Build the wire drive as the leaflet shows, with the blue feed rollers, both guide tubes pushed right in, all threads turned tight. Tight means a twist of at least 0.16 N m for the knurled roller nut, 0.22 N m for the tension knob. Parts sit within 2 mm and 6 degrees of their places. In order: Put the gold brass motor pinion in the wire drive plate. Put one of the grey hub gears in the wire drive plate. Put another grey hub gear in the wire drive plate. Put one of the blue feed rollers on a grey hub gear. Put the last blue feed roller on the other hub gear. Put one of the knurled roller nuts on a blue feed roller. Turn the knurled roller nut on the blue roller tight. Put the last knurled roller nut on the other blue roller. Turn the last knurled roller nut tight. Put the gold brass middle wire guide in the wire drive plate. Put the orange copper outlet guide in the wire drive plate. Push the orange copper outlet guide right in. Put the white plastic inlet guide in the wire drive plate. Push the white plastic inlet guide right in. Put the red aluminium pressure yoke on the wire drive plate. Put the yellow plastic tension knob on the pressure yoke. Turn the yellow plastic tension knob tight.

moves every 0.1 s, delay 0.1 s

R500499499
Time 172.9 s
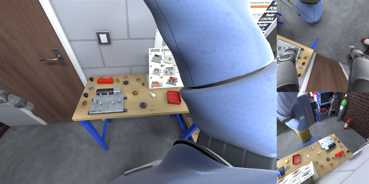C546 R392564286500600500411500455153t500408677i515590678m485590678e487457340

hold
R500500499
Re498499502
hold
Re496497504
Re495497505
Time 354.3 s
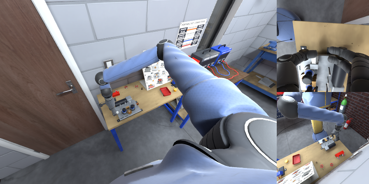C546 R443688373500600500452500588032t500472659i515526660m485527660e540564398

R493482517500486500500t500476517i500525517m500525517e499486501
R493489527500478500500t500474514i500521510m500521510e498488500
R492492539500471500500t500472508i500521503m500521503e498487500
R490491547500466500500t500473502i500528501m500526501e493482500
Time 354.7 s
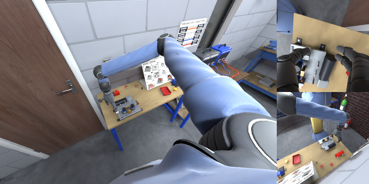C546 R440681385500600500427500568095t500440677i515557677m485557677e539556398

R491496548500463500500t500477500i500527501m500526501e489481499
R490494550500462500500t500483499m500518500e484478498
R492495551500462500500t500492500e484480498
R492497550501462500500t500497500e482486497
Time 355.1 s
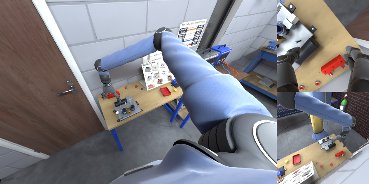C546 R436680404501600499403501526144t500416677i515583678m485582678e535548398

R492496549501464501500
R493499543501467501500
R494501536501472500500
R495505528501478500500
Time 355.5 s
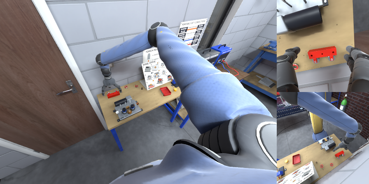C546 R433680426500600499404500471146t500415677i515584678m485583678e525543396

R496509516501486500500
R499511507501494500500
R499508500e493505499
R500502499e498503500
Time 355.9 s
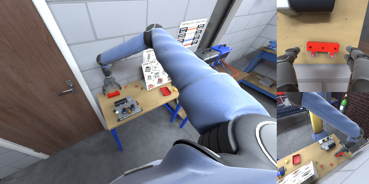C546 R432684431501600499409500458146t500415677i515584678m485583678e522545395

Re499502500
hold
hold
R499504499
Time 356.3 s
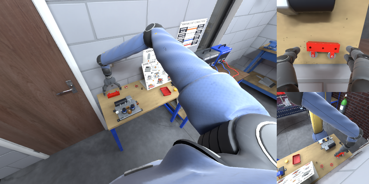C546 R432684431500600500409500459146t500415677i515584678m485583678e521544395

R499511499
R499518498
R500520498
R500517498
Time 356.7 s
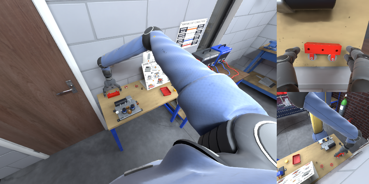C546 R432691431501600500409500459146t500415677i515584678m485583678e520549395

R500511499t500503500i500498500m500497500
R500505499t500511500i500490500m500489500
Rt500512500i500489500m500488500
Rt500509500i500489500m500489500
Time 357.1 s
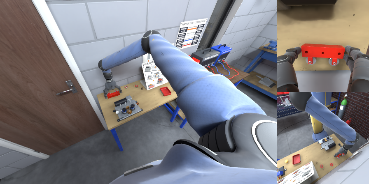C546 R432695431500600500409500459133t500422677i515578679m485576678e519552395

Ri500489500m500501500
Rt500502502i500496501m500494501
Rt500515503i500488502m500485502
Rt500527503i500480502m500476502
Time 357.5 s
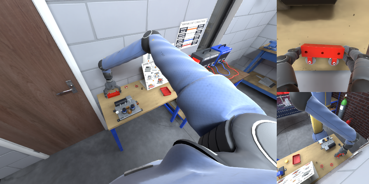C546 R432695431501600500409501459127t500424677i515573678m485573678e519552395

Rt500528502i500479502m500477502
Rt500531501i500475501m500473501
hold
Rt500530501
hold
R500498498
R500492498
R500483498500499501500
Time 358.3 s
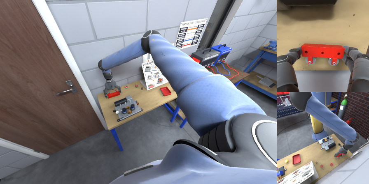C546 R432694430501600500409501459124t500426678i515572678m485572678e519551395

R502476496500492501500e505482501
R506473493500484500500e504478500
R509476489500475500500e513488502
R511481487500468500500e515491502
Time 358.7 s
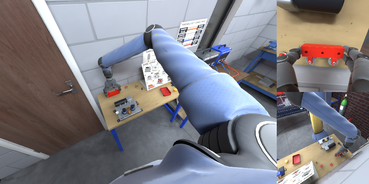C546 R434686429500600500417500444124t500426678i515572678m485572678e522545395

R514484486500464500500e513487501
R513484485500462500500e517491502
R514484484500462500500
R515485484500462500500
